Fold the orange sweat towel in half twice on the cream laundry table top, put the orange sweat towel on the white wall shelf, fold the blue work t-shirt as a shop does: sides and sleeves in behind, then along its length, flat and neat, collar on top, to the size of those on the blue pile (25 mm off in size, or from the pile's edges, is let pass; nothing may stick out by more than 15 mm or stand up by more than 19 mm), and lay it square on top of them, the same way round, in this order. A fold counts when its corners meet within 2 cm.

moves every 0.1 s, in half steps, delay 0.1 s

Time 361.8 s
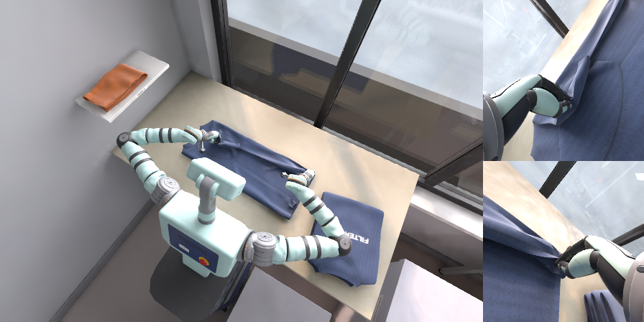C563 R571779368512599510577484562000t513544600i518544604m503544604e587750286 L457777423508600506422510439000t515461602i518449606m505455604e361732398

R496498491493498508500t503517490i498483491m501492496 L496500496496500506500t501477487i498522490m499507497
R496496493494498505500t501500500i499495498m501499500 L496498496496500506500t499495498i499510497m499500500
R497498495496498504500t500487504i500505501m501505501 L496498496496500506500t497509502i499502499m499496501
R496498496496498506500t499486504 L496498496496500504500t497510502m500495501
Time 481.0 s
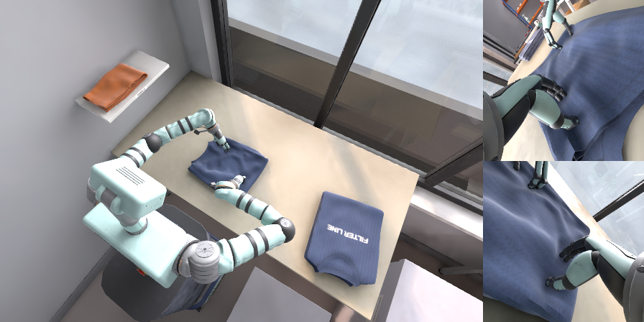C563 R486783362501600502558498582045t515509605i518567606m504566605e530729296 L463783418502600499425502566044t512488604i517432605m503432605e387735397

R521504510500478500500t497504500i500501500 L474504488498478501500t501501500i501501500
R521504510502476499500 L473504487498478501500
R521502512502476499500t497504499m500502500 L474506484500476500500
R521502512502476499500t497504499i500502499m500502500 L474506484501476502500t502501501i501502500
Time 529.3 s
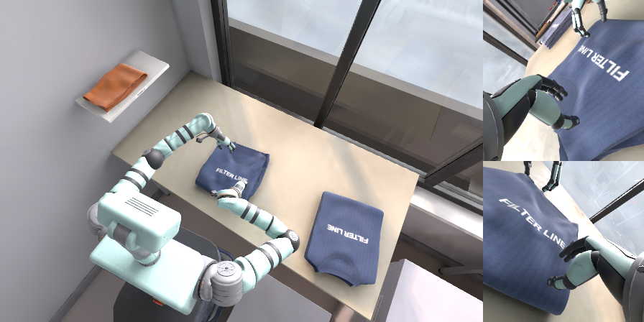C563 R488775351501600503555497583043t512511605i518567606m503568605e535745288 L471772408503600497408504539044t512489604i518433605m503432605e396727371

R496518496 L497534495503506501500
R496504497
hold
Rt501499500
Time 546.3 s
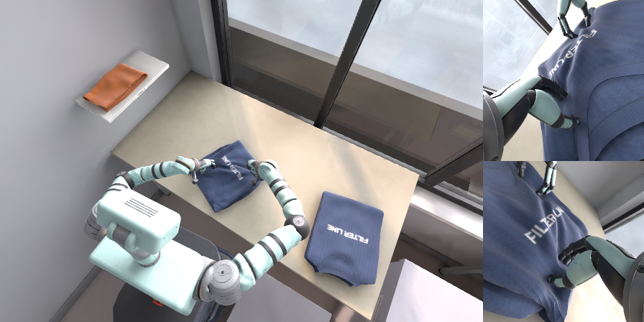C563 R504782383499600502443498582033t515515604i518560605m504561605e541719296 L447783384502600502426503433044t513489605i518432605m503432605e356755358

R495504527503476501500 L497504477498476501500
R495506527502476499500 L500504478498478501500m500503500
R495504525502478499500 L501504479499478503500i500501500
R494504523503478501500 L502504481499478503500
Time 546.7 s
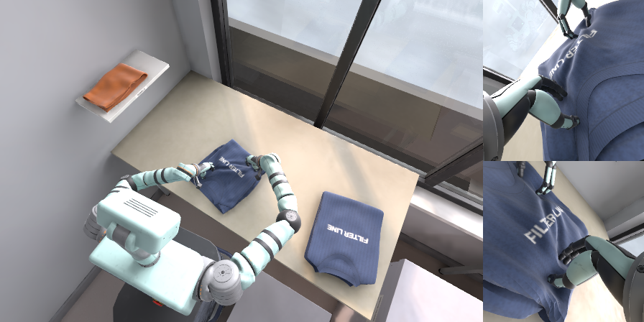C563 R503782388498600502429498570033t515515604i518560605m504561605e535724302 L447783379502600502439503421044t513489605i518432605m503432605e359759356

R495504521501480502500 L504504480498480501500
R494504519500482500500 L504504480498482501500
R491504518502482499500 L503504483498482501500
R492504515503484501500 L504504485498484501500
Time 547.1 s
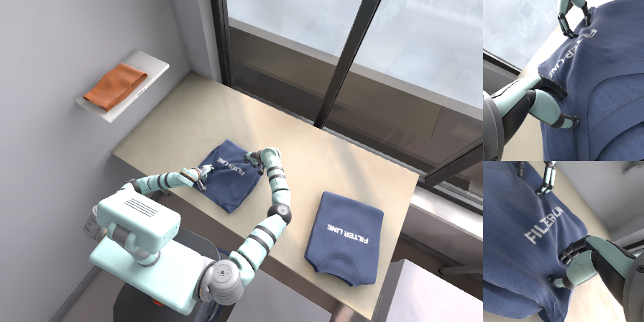C563 R502782393498600501419497559033t515515604i518560605m504561605e527726309 L448783376502600503451503413044t513489605i518433605m503433605e364763352

R494504510501490502500 L501504488498490501500i500500501
hold
hold
R499504498 L501504497
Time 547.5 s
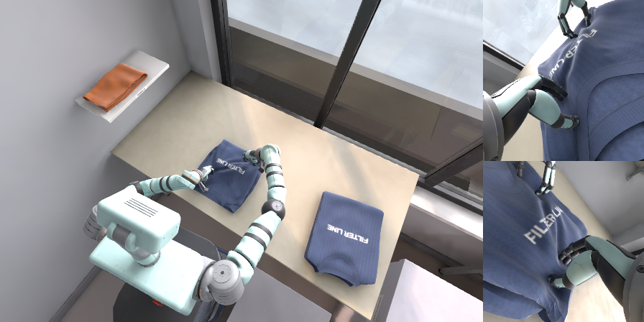C563 R501782395497600501416497554033t515515604i518560605m504561605e522726313 L448783374501600503457503410044t513489605i518433606m503433605e367765350

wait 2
R497504499500498500500 Lm501502501
R496504502500494500500 L501504493498496501500i500500499
R495502503501492502500 L501504488498492501500
R495502503501492502500 L500504487498492501500
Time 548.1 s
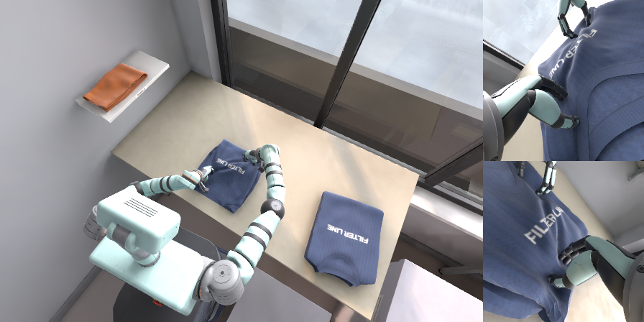C563 R501782395498600501415497552033t515515604i518560605m504561605e520726314 L449783374501600503458503409044t513489605i518433605m504433606e369766349

R494504505501490502500 L502504486498490501500m500502500
R492504506502490499500 L504504485497490499500
R493504504502490499500 L503504487497490499500t500500499
R494502501501490502500 L503504487498492501500
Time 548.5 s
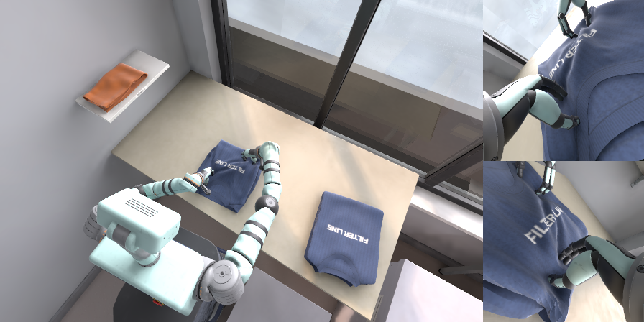C563 R500783397498600501411497546033t515515604i518560605m504561605e513725318 L449783371501600503465503406044t513489604i518432605m504433605e372769346

R494502501 L502504490498494501500m500501500
R496502500500496500500 Lt500501500
R496502497 Lt500501501
hold
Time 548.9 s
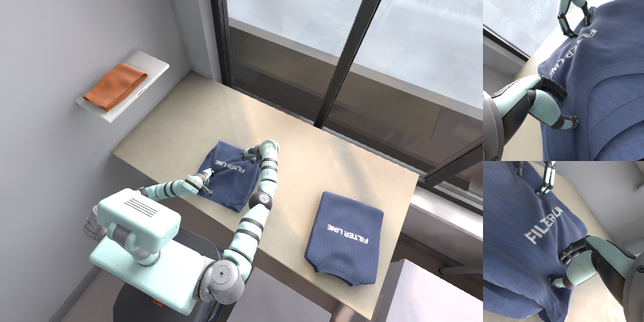C563 R500782398497600501410497543033t515515604i518560605m504561605e509724321 L449783370501600503469503405044t513489604i518432605m504432605e373770344

hold
Li500500501
Lm499502500
B500507496
Lm500502501 B500522488
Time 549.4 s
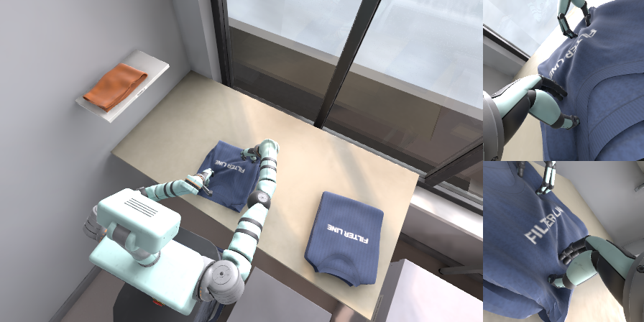C563 R499782398498600501409497542033t514515604i518560605m504561605e508724321 L449783370501600503469503405044t513489605i518432606m503432605e373770344

B501536480
R485502501 B501543476
Li500500499 B501543477
B501535481
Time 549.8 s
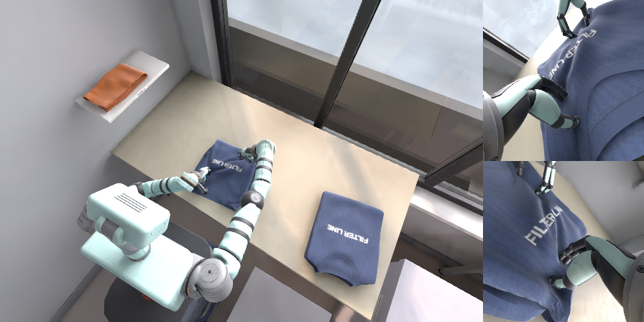C563 R495783399498600501412497547033t512514604i518560605m504561605e499724322 L443783374501600503464503407043t513490605i518433606m504434605e365770353

Lt499499500i500499499m499499500 B501520489
Lm499498501 B495506496
Lm499497501 B482500497
B468500495
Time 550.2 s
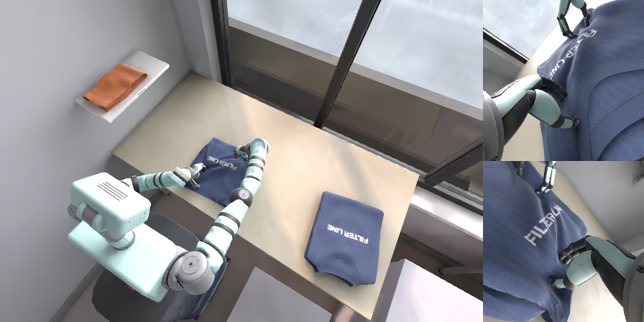C563 R490783401498600501414498550032t512516604i518560605m504561605e492724323 L438783378501600502460503408043t512490605i518433605m503435605e360770358

Li500499501m500499501 B456501493
B450501492
Lt501501500m500502501 B452501492
Li501501500m501503500 B460501493
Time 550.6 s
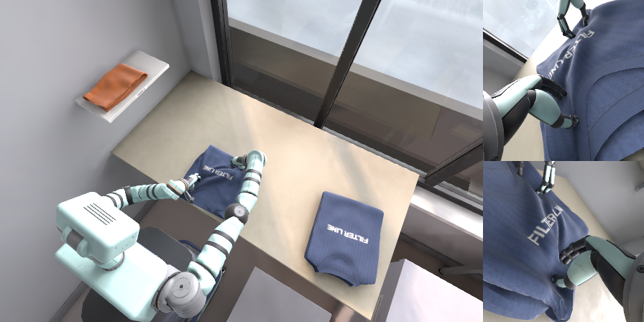C563 R484782383498600502414497552030t510518604i518561605m504561605e485724305 L431783361501600503458503409045t512488605i518431605m503429606e352770343

Li501502500m501504500 B473501495
Lt500501500i500501500m501504500
Li499501500m500504500
hold
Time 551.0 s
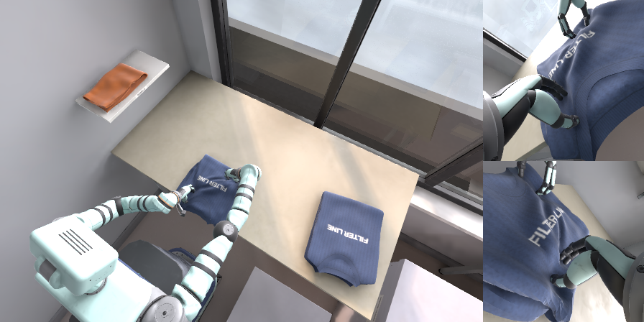C563 R478782370498600502415497553031t511517604i518560605m504561605e478724294 L426783349502600503457503410044t513489605i518432606m504431606e347770334

hold
Lm500498501
Lm500498501
Lm500498501
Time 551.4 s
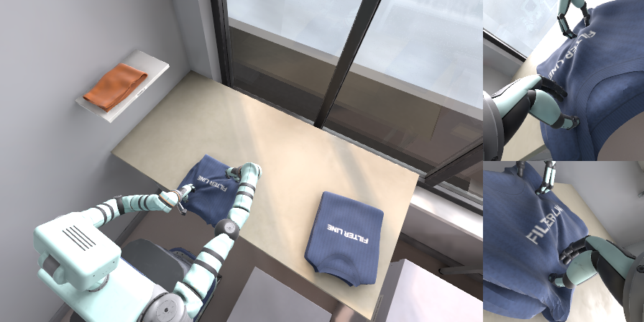C563 R479783371498600501415497553031t514517604i518560605m504561605e478724294 L426783350501600503457503410043t513489605i517433605m503435605e347770334

Li501500500
Lm500497501
hold
R498498496500500500500 L500498500500500500500
Lm500497501
Lm500496501
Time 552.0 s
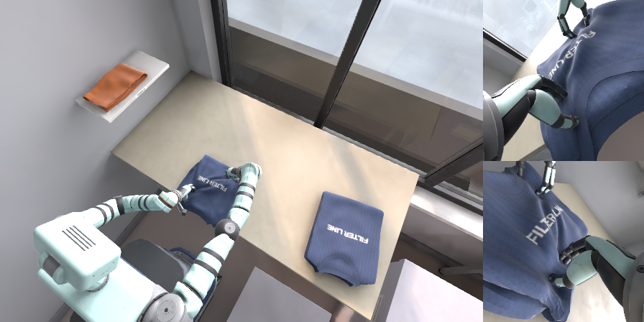C563 R479782372498600501415498553031t514517604i518560605m504561605e478724294 L426783350502600503457503410044t513489605i518433605m503434605e348770334

R498498496
hold
Li500499499
hold
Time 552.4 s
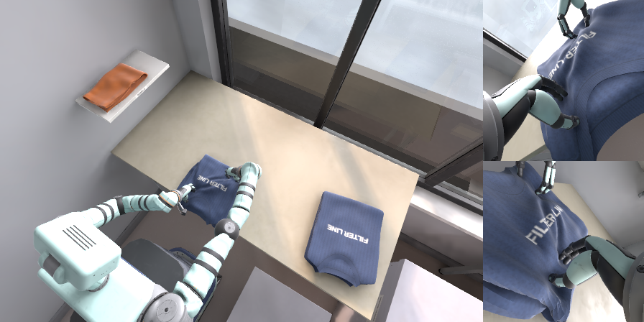C563 R479782372498600501415498553031t514517604i518560605m504561605e478724294 L426783350502600503457503410044t513489605i518433605m503433605e348770334

Li499499500m500496501
R497492495500502500500 L499496498i500500501
R496472493500508500500 L498482501502502499500
R495452489503512501500i500501500m500501500 L499468503503502496500i500501500
R495450485503514501500i500502500 L501460502504502496500m500499500
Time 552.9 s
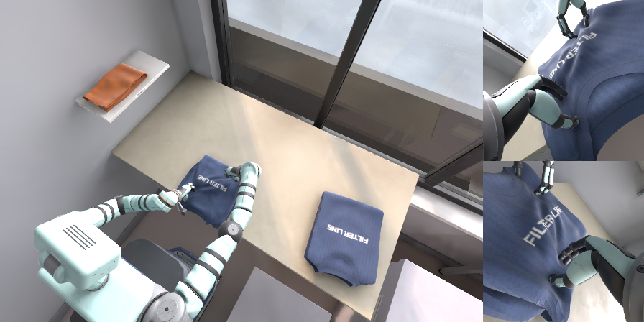C563 R479780372498600501417498555031t513517604i518560605m504561605e483724291 L426781351502600503457504410046t513489605i518432606m503430606e348770334

R492460484501516502500t500497500i500505500m500504500 L499460503506504495500m500502499
R489474483502518504500t500491500i500509500m500509500 L497468504506506495500m500503499
R492484484504520503500i500508500 L496478502506506495500t500503500i500497500m500499499
R494488483504520503500 L496484502508506494500m500498500
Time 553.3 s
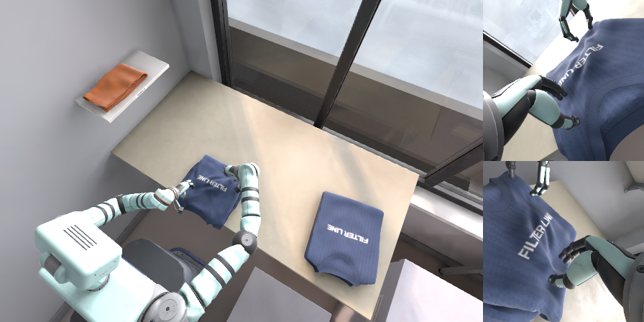C563 R478772369498600503424497565039t513514604i518566606m504565605e495721282 L426774352506600507454509412045t513489605i518432605m503431605e349769335

R493488481504520503500 L495486503510508493500e475482526
R491488478504520503500 L494486501509508491500e473480527
R493488477504522503500 L492488502509508491500
R495490476505522502500e525480470 L493488504510510493500
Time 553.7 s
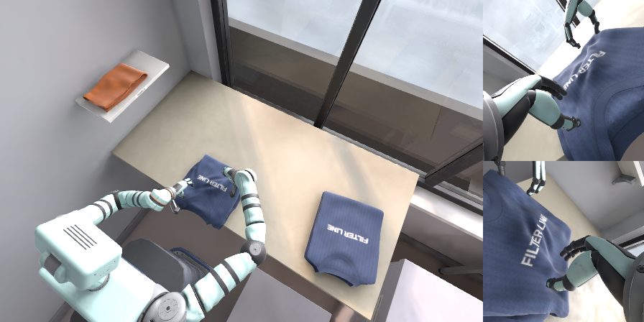C563 R476770365497600506436494576050t513508604i518570605m504570605e502720274 L426771353512598513450518415050t513492605i518430605m503429605e344766340

R494490474505522502500e523478471 L492488502510510493500
R493492472504524503500 L492488502509508491500
R495492471504524503500 L491490504509510491500
R495492471504522503500 L491490504510510493500
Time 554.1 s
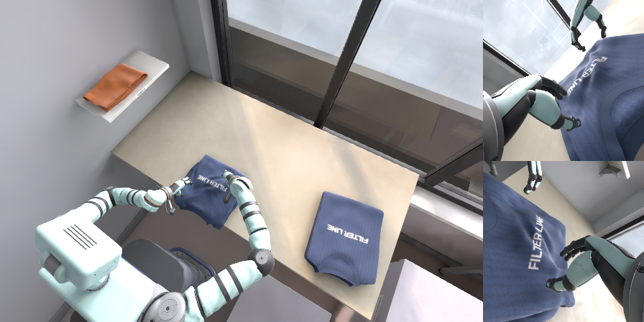C563 R475768360497599510451490587050t513508604i518570605m504570605e508715267 L425768354519596520446527420050t513492605i518430605m503429605e337763343

R494494470504524503500 L490490503510510493500
R493494468504524503500 L490492503511510490500
R493494468504524503500 L491492504511510490500
R493494468504526503500 L489492505511510490500
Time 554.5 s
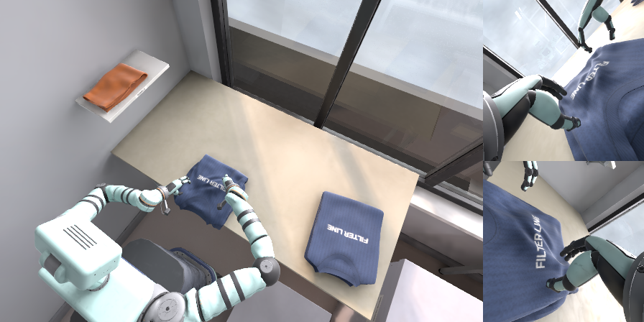C563 R474767353498599514470486594050t513508604i518570605m504570605e512711258 L423767355528592526441538428050t513492605i518430605m503429605e328759346

R496494469504526503500 L488492504511510490500
R494494470504526503500 L488492504511510490500
R494494470504526500500 L489494505512510492500
R494496470504526500500 L491496504512510492500
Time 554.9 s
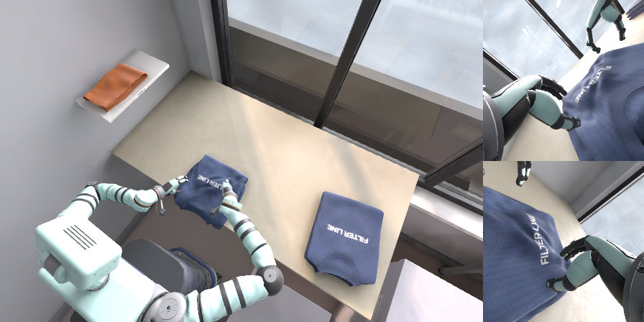C563 R473766346500598518490482598050t513508604i518570605m504570605e514714252 L421765357536588531439548437050t513492605i518430605m503429605e319755347

R495496471505524502500 L490496503511512490500
R495494471510518502500 L488496504511512490500
R493494472516512501500 L488496504511510490500
R496494473522508500500 L490496503509510491500e470480499
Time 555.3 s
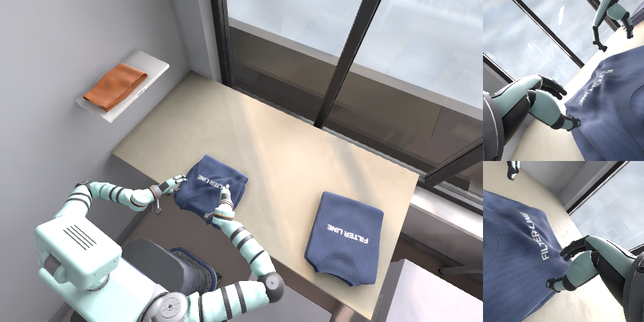C563 R473766341502597523504477597050t513508604i518570605m504570605e514717248 L419765358544583535438556445050t513492605i518430605m503429605e313752347

R498496474526504498500 L490498503511510490500e472482498
R498498474525500496500 L489498501511508490500
R496498475525500496500 L488500499510506488500
R496496475526502498500 L485498496509506487500
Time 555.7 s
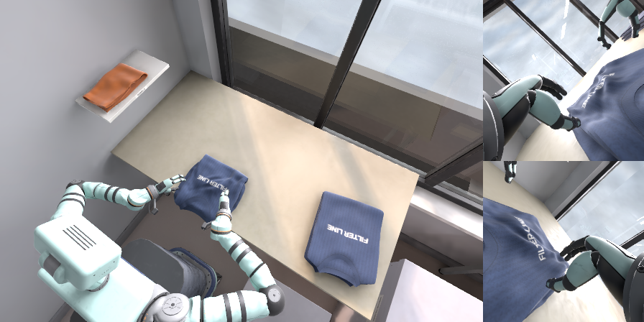C563 R472765336504592540508460591050t513508604i518570605m504570605e515724239 L418765358552577538438564455050t513492605i518430605m503429605e307749346

R496498475526502498500 L480500487509506487500
R495500476525500496500e489534461 L478500482509504487500
R492500475525500496500e488534462 L476500478508504485500
R489500474525502496500e485540461 L473500478509504487500
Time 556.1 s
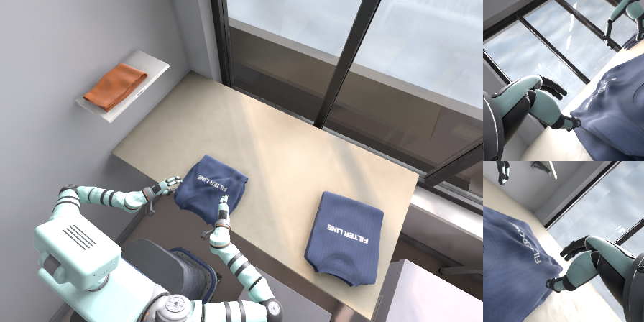C563 R472764331506582557508443582050t513508604i518570605m504570605e513732229 L414765356561568541443573462050t513492605i518430605m503429605e300750340

R486500471526502498500 L472500476509504487500
R482502469523502497500 L473498473509504487500
R478502464523500497500 L475500472509504487500e473510460
R472502458523500497500 L478500473509504487500e476508461
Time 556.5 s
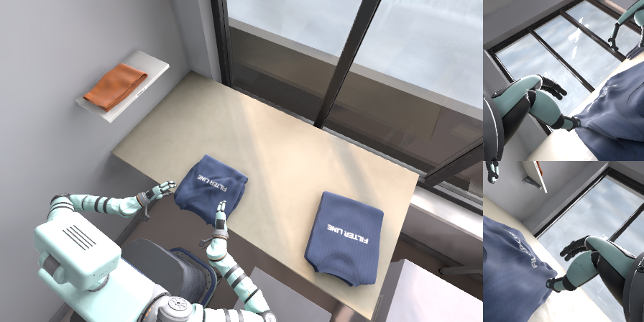C563 R469764326508570571508429570050t513508604i518570605m504570605e509741220 L408765351569559543450581469050t513492605i518430605m503429605e293752331

R470502453523502497500 L479498475508502485500e479510462
R469502451523502497500 L480498479506502486500e483508466
R470504453522500496500 L483502479508504489500e486508471
R474504457521500496500 L486506480507502492500e490506476
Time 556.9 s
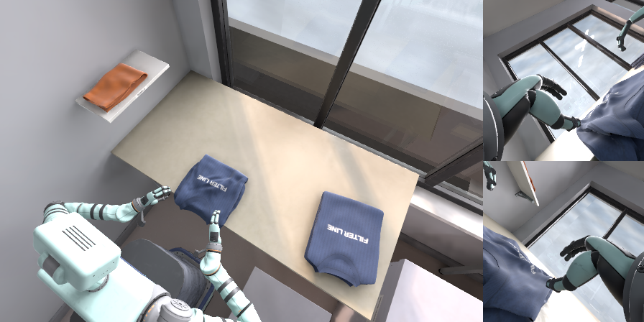C563 R463764316510556582507417556050t513508604i518571605m504570605e503748209 L404765346575549544458587475050t513492605i518430605m503429605e288754323

R477508462519502497500 L489514483504500494500e495506480
R479520468514502497500 L490524485502500495500e498508483
R482532473509500500500 L490532485503500496500
R485542479507498501500 L490534485503500496500
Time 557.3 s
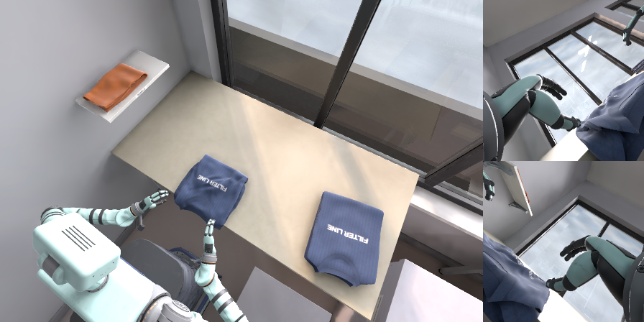C563 R458766308512544589505410544050t513508604i518570605m504570605e497753201 L401768342578543545463590478050t513492605i518430605m503429605e286755318

R488546484506498499500 L493532486503502496500
R493528490 L496518491
L498504496500500500500
hold
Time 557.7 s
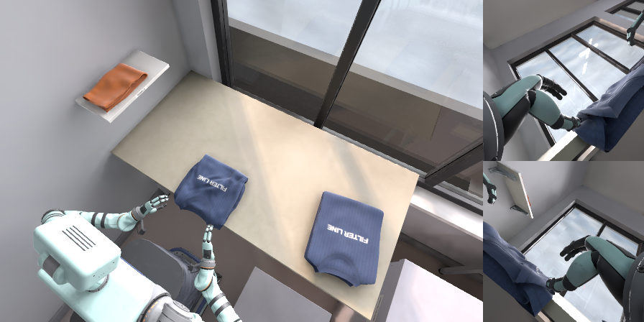C563 R455775304511540591505409540050t513508604i518570605m504570605e493756199 L400775340579541545465591480050t513492605i518430605m503429605e286757316

R499498498 L500496500
R499500498t500502500 L500498500t500499500
R501504502502502499500t500506500i500497500m500499500e502502508 L504502498501500497500t500494500i500504500m500502500
R504510507504502498500t500502500i500498500 L510508497500500496500t500498500i500502500
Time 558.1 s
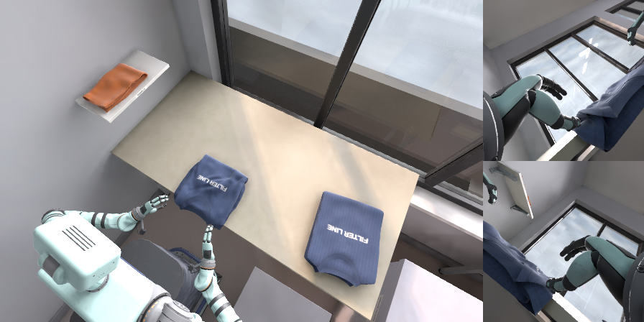C563 R455775304511541591505409540049t513509604i518570605m504570605e493757200 L400775340579541545465591480049t513492605i518430605m503429605e287758316

R504516509504500500500t500506500i500496500m500498500 L515514499501500497500t500494500i500504500m500503500
R503518510504500500500t500499500i500500499m500499500 L515516499503500496500t500501500i500499500m500501500
R503518510504500500500i500501500 L514516497504500494500i500499500
R504518509506500499500 L514516497
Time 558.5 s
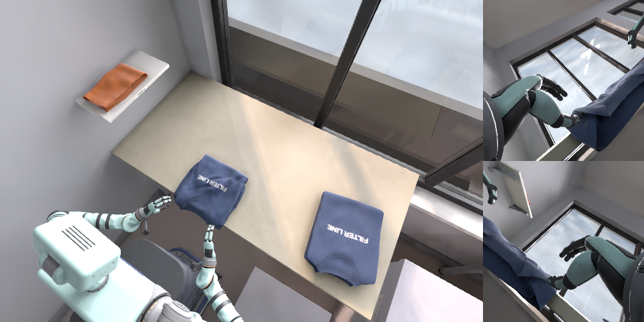C563 R456779306512538592505407537043t513513604i518567605m504569605e492759202 L403778340580538546467593481042t513487605i518433605m503432605e290761316

R504516509 L514514497501500497500
R504512507502500499500 L512510496503500496500
R501506502502500499500
hold
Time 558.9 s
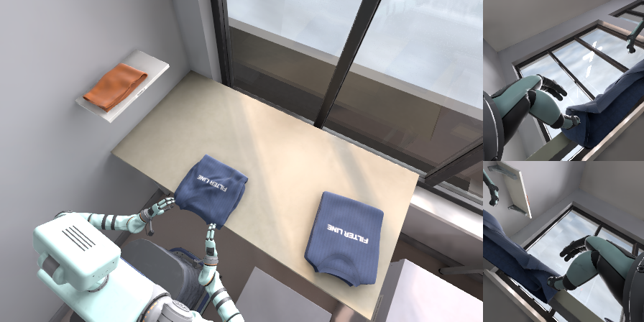C563 R457782309512535593505406534046t513511604i518569605m504569605e491761204 L406782339582534547471594483045t512489605i518432605m503432605e294764316

hold
hold
hold
L500498500
hold
